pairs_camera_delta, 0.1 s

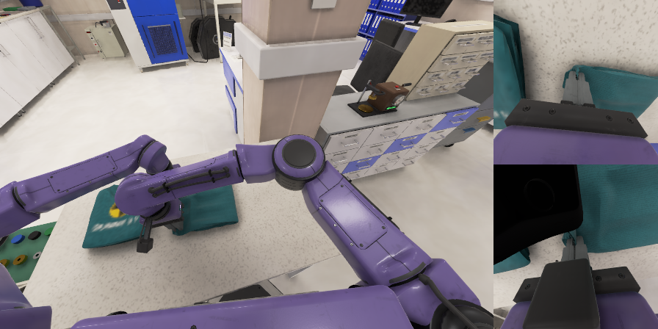R -217 191 517, 7 62 78, 97 -21 9, 6. L -245 100 593, 7 63 77, 97 -22 9, 3. Base. Head -5 50. Camera 540, 0 -64 -77

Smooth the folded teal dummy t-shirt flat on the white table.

R: position x=+0 y=-2 z=-2 grip=+1 | L: position x=+0 y=-3 z=-1 rotation rx=+0.0 ry=-0.4 rz=+0.3 grip=-3 | base forward=+0 left=+0 turn_left=+0.0 | head pan=-0.1 tilt=+0.0
